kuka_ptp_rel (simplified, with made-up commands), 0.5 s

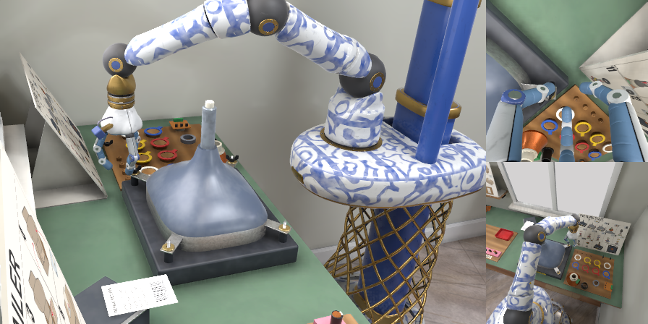R joints -10 56 -33 71 31 62 49, 632 -83 83, 0 1 -100, 26 -97 -1, 45, tips 0 -30 146, 27 16 147, -27 15 146. Torso joints 494. Base. Camera 867 1087 711, -38 -81 -46, -92 39 8

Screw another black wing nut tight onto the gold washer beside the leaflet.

PTP_REL {A1 0.28, A2 -1.30, A3 -2.82, A4 4.28, A5 2.26, A6 -1.08, A7 9.38}
GRIP(36.4)
SET_thumb({thumb_x 0.0, thumb_y 1.3, thumb_z -0.4})
SET_base({forward 0.1, left 0.0, turn_left 0.07})
